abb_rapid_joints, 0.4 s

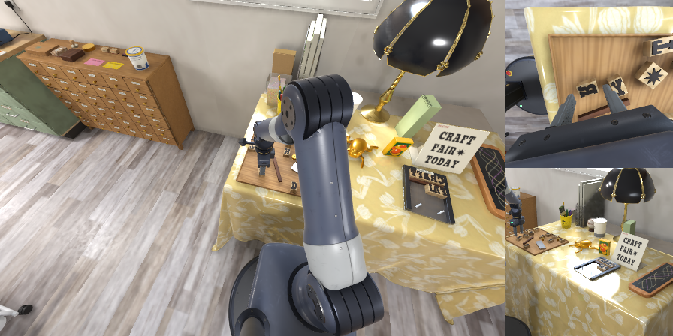R joints -31 52 83 0 45 -75, 476 256 58, 1 1 -100, 96 28 1, 54. Torso joints 498. Base. Camera 10 173 751, 54 15 -83, 26 -96 0
MoveAbsJ [-31.5,52.1,82.8,0.2,44.6,-75.0], vmax, fine, tool0;
g_MoveTo 54.0;
Set_torso [497.8];
Set_base [0.0,0.0,0.0];

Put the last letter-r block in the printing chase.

MoveAbsJ [-31.3,52.4,83.1,0.1,44.1,-75.7], vmax, fine, tool0;
Set_base [-0.1,-0.2,0.0];
